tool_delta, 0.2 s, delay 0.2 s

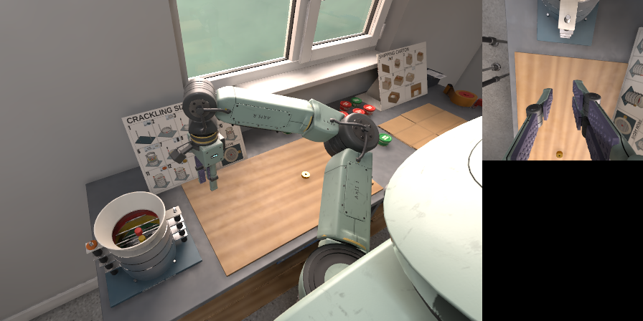R -84 501 452, 0 100 0, -57 0 82, 29. Base. Camera 736, 0 69 73, 100 0 0

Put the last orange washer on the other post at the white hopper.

R396491528500500508500 B500500500
